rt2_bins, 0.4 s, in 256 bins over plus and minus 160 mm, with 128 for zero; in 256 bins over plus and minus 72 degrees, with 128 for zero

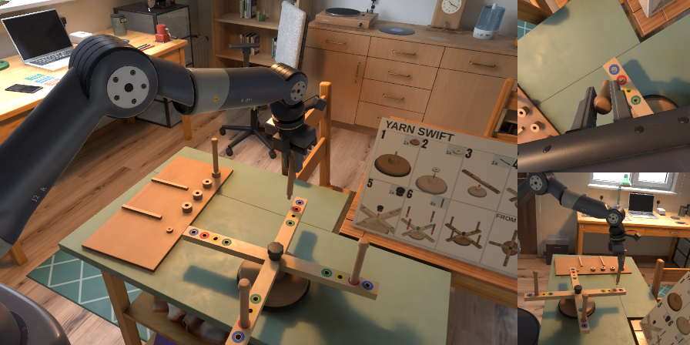R 688 -275 197, 24 -6 -97, -24 -97 0, 20. Base. Camera -12 -517 682, 74 35 -57, 45 -89 2

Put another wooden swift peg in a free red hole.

0 119 108 122 128 128 128 254 128 128 128
